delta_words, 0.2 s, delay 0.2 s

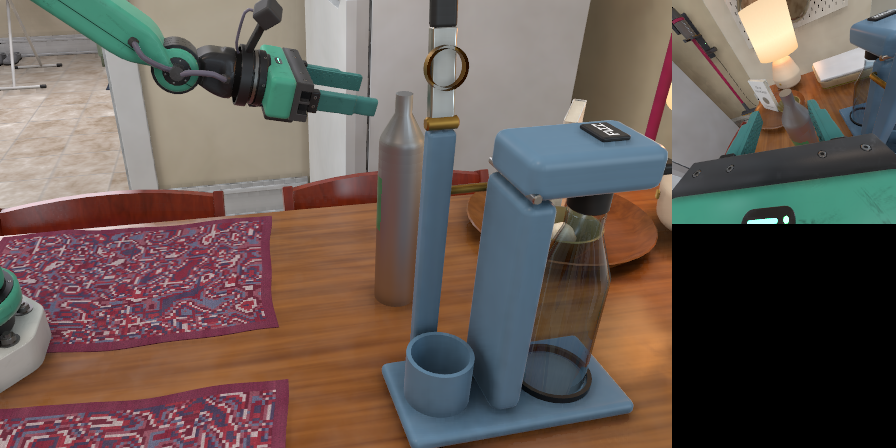R 27 222 722, 94 23 24, 22 12 -97, 64. Camera 1288, 0 49 87, 100 1 0

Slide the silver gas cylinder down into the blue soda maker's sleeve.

R right 14 up 2 near 2 tipnear 4 tipright 14 close 4
